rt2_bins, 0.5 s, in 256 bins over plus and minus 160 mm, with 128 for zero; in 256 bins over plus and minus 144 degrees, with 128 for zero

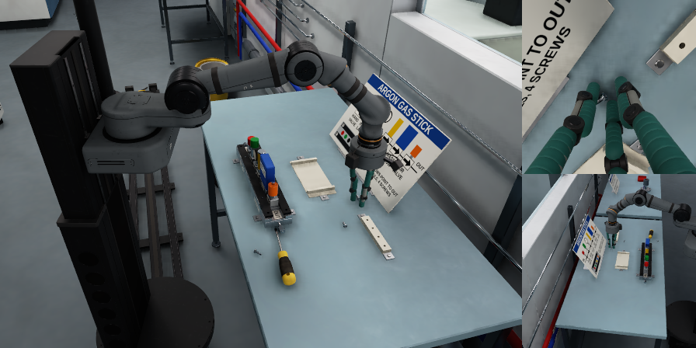R 694 24 14, 1 0 -100, 11 -99 0, 24. Base. Camera 406 -991 846, -1 81 -59, 100 1 0

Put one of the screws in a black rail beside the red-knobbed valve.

0 128 128 128 128 128 128 236 128 128 128
